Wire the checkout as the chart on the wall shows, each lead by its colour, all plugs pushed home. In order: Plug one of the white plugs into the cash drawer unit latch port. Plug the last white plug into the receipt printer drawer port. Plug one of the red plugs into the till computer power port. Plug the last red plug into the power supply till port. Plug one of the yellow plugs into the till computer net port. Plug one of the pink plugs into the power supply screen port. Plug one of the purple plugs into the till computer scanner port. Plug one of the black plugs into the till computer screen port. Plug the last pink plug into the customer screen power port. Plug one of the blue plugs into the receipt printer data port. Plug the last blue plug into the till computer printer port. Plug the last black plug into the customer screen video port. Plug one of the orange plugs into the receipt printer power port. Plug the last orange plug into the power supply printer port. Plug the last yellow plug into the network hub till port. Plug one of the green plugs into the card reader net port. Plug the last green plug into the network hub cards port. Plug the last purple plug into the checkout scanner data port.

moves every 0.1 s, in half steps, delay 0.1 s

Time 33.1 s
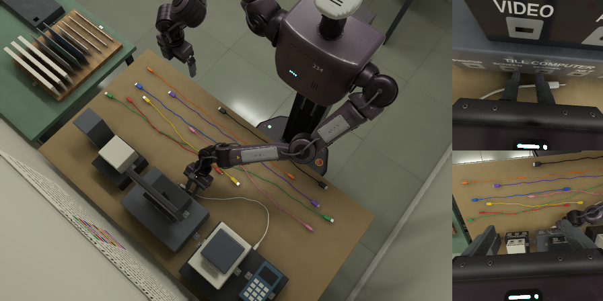C570 R459763420500600500576500435110e498691487 L457872337458576451424500565026e564795357

L506500500
L504504499
L504504499
L504502502
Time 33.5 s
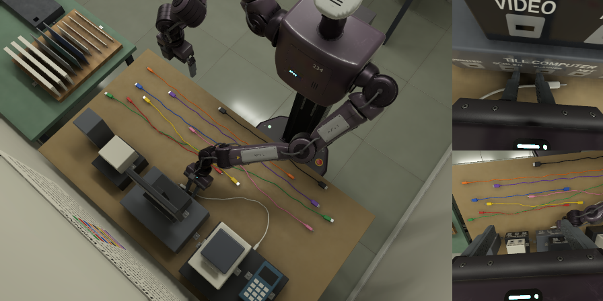C570 R460763420500600500576500435110e498691487 L457873337458576451424500565026e564795357

L504504502
L503504500
L503498500
L504496502
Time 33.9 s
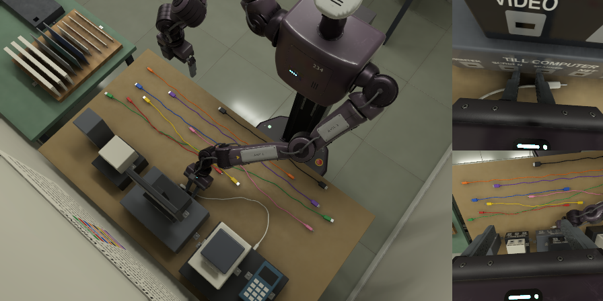C570 R460763420500600500576500435110e498691487 L457873337458576451424500565026e563795358

hold
hold
hold
hold
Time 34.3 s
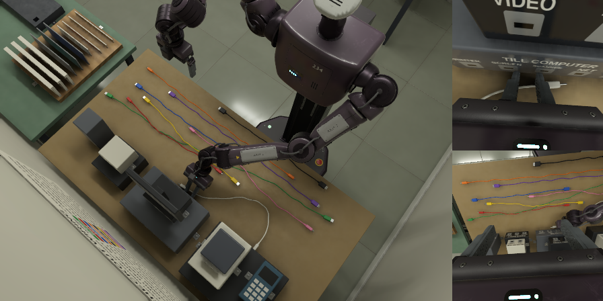C570 R459763420501600500576500435110e498691487 L457873337458576451424500565026e564795357

L506498500
L514498509
L521498518
L528498529
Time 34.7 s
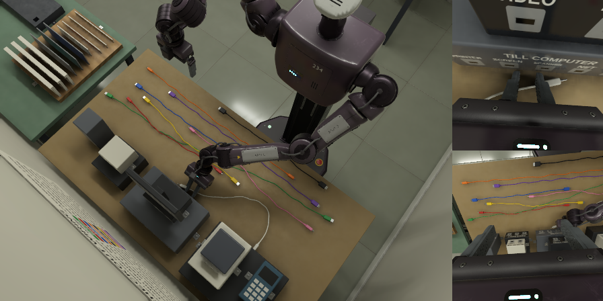C570 R459763420500600500576500435110e498691487 L458873338458576451424500565026e565796357

L533498535
L534498536
L533498535
L533498535
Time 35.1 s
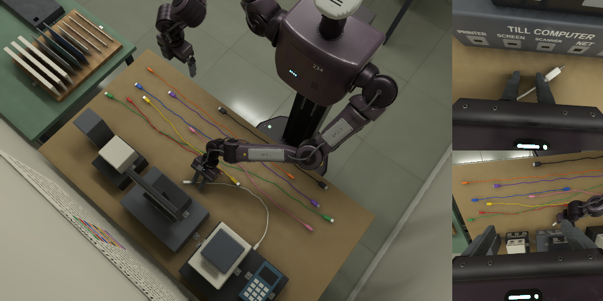C570 R460763420500600500576500435110e498691487 L465873346458576451424500565026e570800353

L533500535
L525498526
L517496517
L512484511
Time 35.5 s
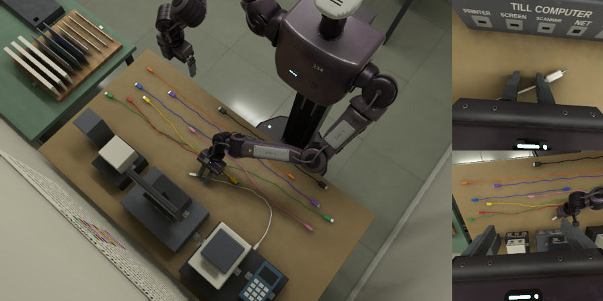C570 R460763420500600500576500435110e498691487 L471873352458576451424500565026e575802351

L509468508
L516454515
L527450524
L531452532
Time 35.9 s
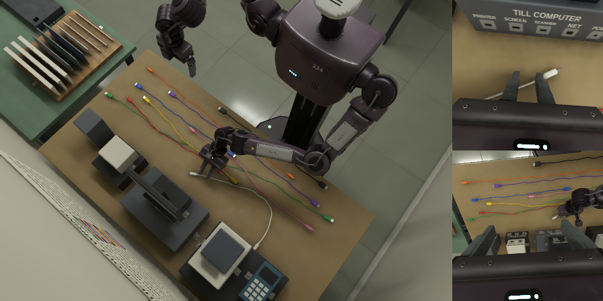C570 R459763420501600500576500435110e498691487 L473865356458576451424500565026e577803349

L531458532
L525468526
L517480517
L509490508
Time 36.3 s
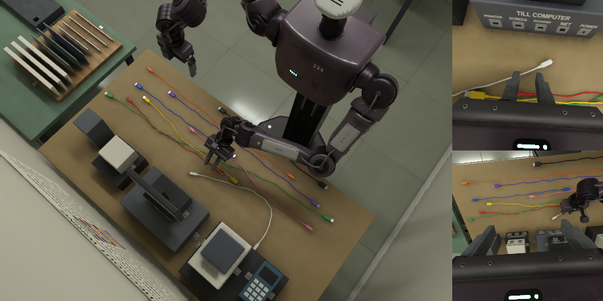C570 R460763420500600500576500435110e498691487 L479857362458576451424500565026e581805348

hold
hold
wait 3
L504498502
hold
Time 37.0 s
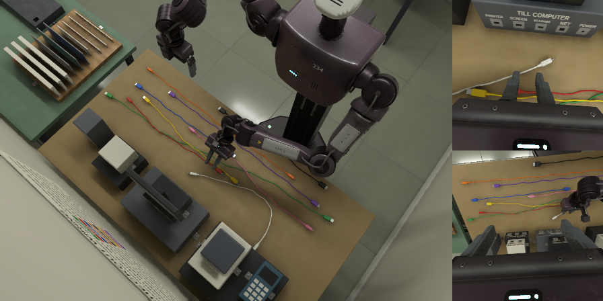C570 R460763420500600500576500435110e498691487 L479856362458576451424500565026e582806348

hold
hold
L499500498500514500500
L493502495500530500500
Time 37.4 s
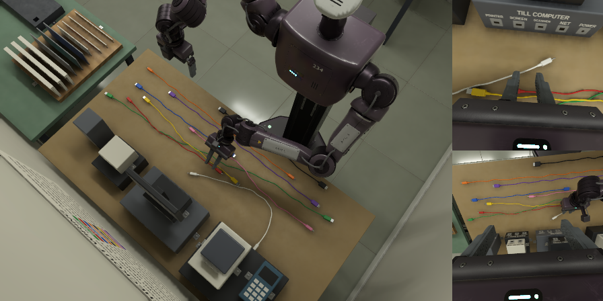C570 R460763420500600500576500435110e498691487 L479857363457576452425500566026e582806348

L488502492500542500500
L485504489500550500500e520482462
L485506489502554499500
L485506492502554499497
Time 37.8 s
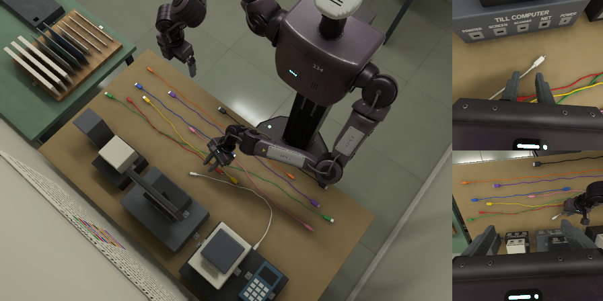C570 R460763420500600500576500435110e498691487 L476858360444577469452500587026e586803341

L486504493501554502500
L489504494501554502500
L489504491500552500500
L491506492500550500500
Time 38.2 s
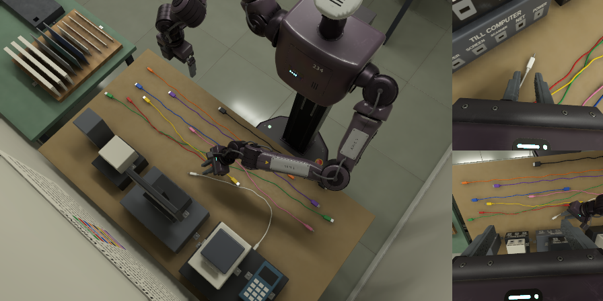C570 R460763420500600500576500435110e498692487 L473859359436577494491500600023e588796333

L493504492500540500500
L498500494500526500500
L500498500501514502500
hold
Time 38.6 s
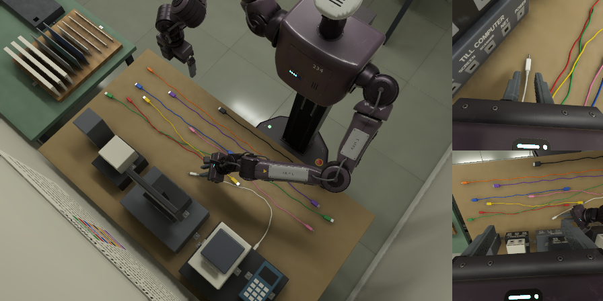C570 R459763420500600500576500435110e498692487 L471860357437577511517500598023e587792330

L503498500500500500500
hold
L500502500
L484518503
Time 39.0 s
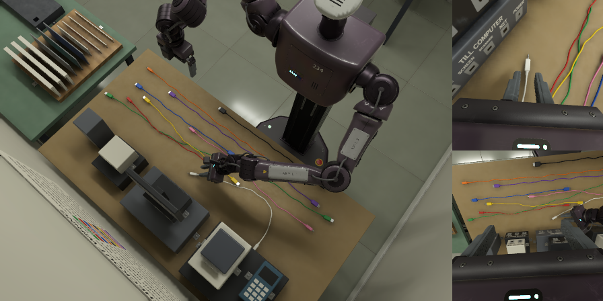C570 R460763420500600500576500435110e498692487 L471860357437577512518500598023e587791330

L467536511
L458544513
L461542510
L478532506
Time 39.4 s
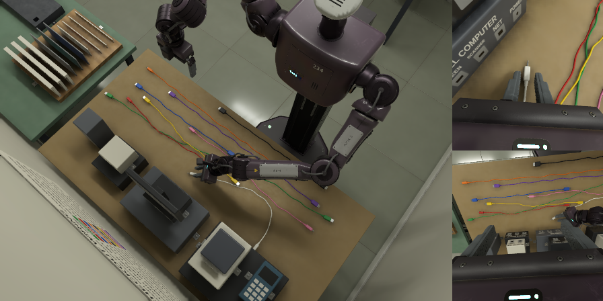C570 R459763420500600500576500435110e498692487 L463869359437577512518500598023e579793336

L497524500
L506514498
L506508500
hold
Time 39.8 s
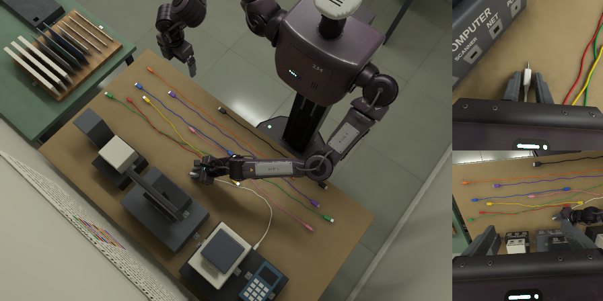C570 R460763420500600500576500435110e498692487 L461874359437577512518500598023e576794340

hold
L501498502500500500477
hold
hold
